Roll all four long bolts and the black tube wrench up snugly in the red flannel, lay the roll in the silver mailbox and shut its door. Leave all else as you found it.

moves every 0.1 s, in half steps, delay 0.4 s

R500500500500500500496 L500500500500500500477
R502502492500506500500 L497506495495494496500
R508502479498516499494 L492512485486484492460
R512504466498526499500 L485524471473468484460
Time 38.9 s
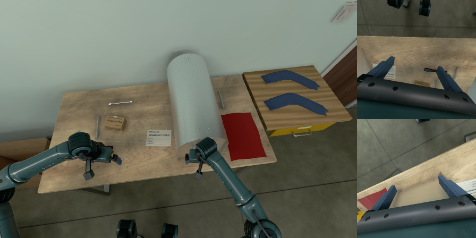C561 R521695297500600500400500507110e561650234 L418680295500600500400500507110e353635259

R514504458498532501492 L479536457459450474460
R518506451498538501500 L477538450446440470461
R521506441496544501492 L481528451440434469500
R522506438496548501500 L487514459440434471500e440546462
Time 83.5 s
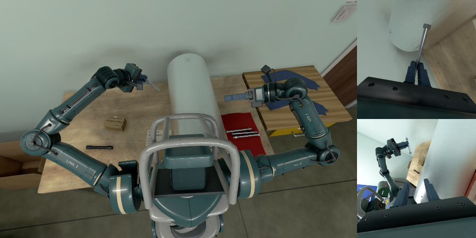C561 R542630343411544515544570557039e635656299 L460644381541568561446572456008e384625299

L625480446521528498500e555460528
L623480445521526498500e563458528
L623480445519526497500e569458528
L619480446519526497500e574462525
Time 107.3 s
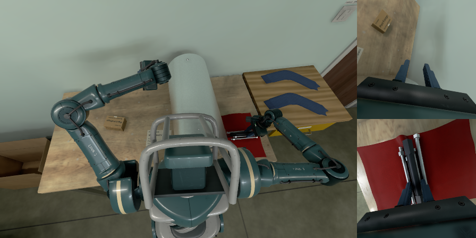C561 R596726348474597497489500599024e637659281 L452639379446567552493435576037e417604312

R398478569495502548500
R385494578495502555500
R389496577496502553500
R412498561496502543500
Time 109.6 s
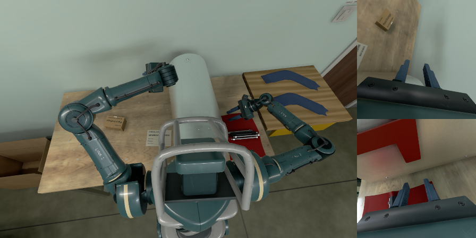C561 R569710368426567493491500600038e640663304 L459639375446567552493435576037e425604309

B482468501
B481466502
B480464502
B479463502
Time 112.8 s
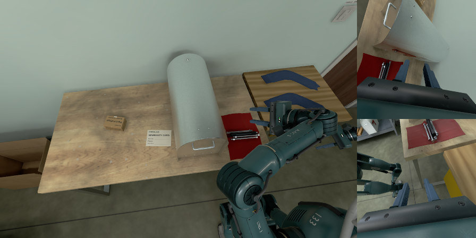C561 R677710327426567491487500599038e750663265 L567639330445567550491435576037e534604262

hold
R482506503499500498500 L501520502496500499500
R459516507498500493500 L503544505490500499500
R423526509498502491500 L504582507480502498500
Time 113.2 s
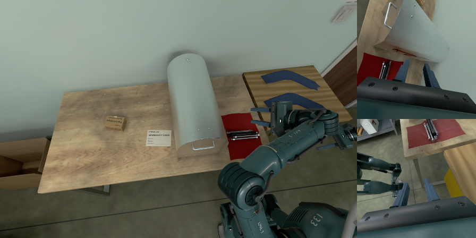C561 R677710327427567490487500599038e751663265 L567639330445567550491435576037e535604262

R393532510499504489500 L507614504474502497500e501536542
R373530502501504490500 L507634496468502495500e502544546
R365522493 L508640488466502495500e502550546
R362512482502502501500 L509640476466500495500e500554544
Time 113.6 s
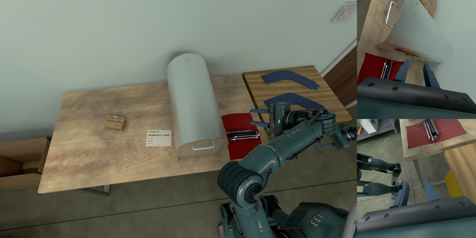C561 R673711327428569490487501599038e749663268 L568643330445568548490438578037e535605264

R362504472503502505500 L510638465466500495500e500558544
R368496459504500509500 L510636457466502495500e499560539
R380490454503500513500 L510632449466502495500e500562537
R409490460501498511500 L513624439466500495500e501562534
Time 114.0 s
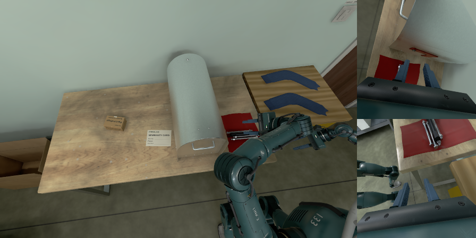C561 R648717327432573491489502599038e741665282 L569670330447579532490457590037e535614273

R443490474500498508500 L511608439469500493500e503558528
R475494487 L508580450476500495500
R493498496 L505550466484500498500
L505524483
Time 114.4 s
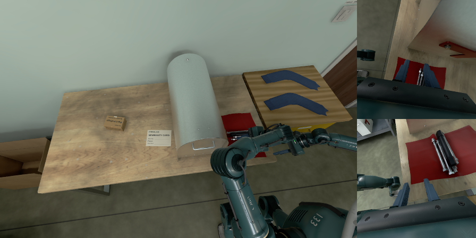C561 R620717319429570493490500599038e729667295 L571699321450586512490481598037e536627282

hold
hold
hold
hold
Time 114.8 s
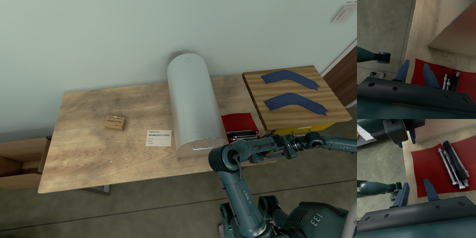C561 R613716316426567492489500599038e725667298 L573717310453588496489499599037e536637286

hold
L498500501
hold
L499500502
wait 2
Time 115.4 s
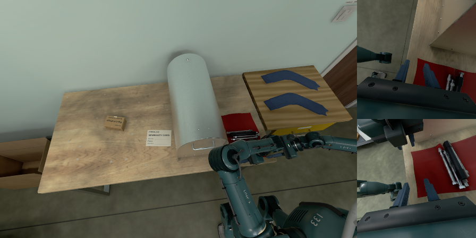C561 R613716316426567492489500599038e725667298 L573718309453588495489500599037e536637287

R501516498500500500492 L499514510500500500493
R501532496500500500486 L498532520500500500487
R501550496 L498550522
R501556498 L498558520
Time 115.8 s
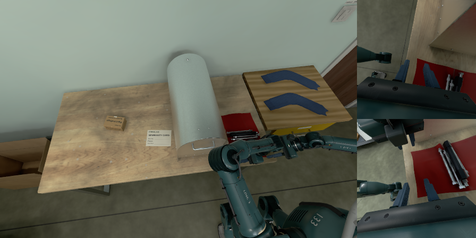C561 R613716316426567492489500599038e725667298 L573718310453588495489500599037e536637287

R501548498 L499550512
R501532498e495506503 L499534504
R500514500e495502503
Re498502501 L500514500
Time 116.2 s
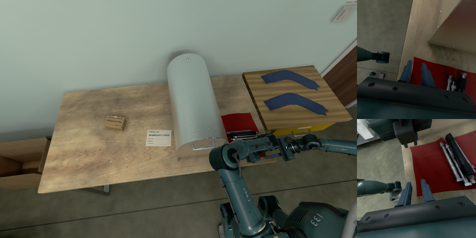C561 R613723315426567492489500599024e724670298 L573725313453588495489500599024e537642289

hold
L500514500499500498500
hold
hold
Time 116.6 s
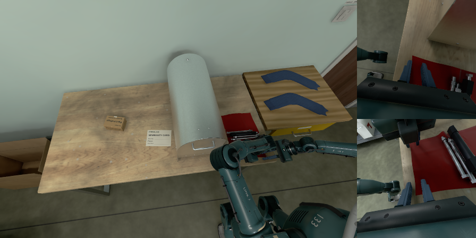C561 R613728315425566492489499599024e723672298 L573730314453588495489499599024e539646290

R500508500 L500510500
R500506500497500497488 L500506500501500498490
R500506506 L498504506501500498490
R499506510499500498478 L499504510501500498490
R499504510 L498504514500500500493e506496502
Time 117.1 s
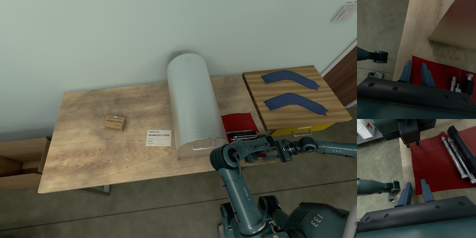C561 R613728315425566493489499599024e724672298 L573730314453588495489500599024e539646290

R499504510 L498502514500500500494
L497502510
R501504504 L497502503500500500495
R501504502
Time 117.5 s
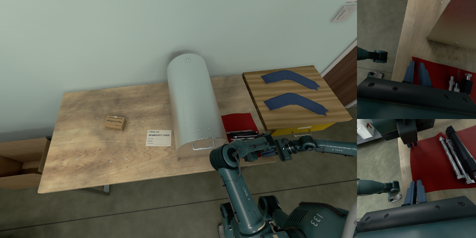C561 R613728317426566493489499599002e723672299 L573730316453588495489500599009e538646290

R501502502 L500500500
R501494502 L500492500
R502486501 L498486499
R500486500 L498486499
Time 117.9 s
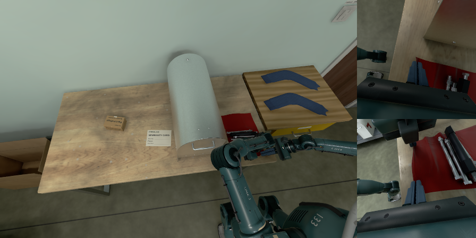C561 R612728318426567492489500599002e723672299 L572730317453588495489500599002e539645290

hold
hold
hold
hold
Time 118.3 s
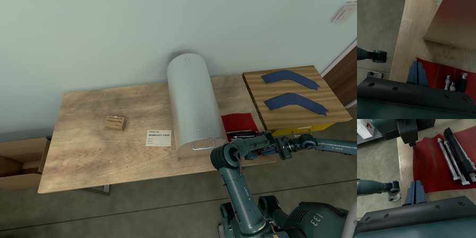C561 R613726318426567492489500599002e723672299 L572728317453588495489500599002e539644290

hold
L500502500
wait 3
R503500480 L502502478
R506500458 L506502456
R508500440 L508500440
R509500432 L509500432
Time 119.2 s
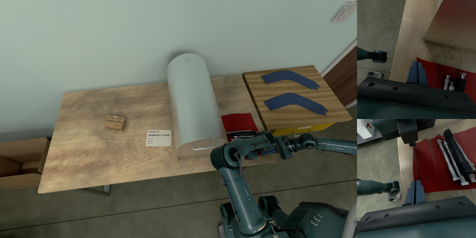C561 R612726318426567492489500599002e723671299 L572727317453588495489500599002e539644290

R510500428 L508500427e493488494
R508500427e516492488 L508500427e497488495
R508498436e515494490 L508500436
R506498448 L506500450
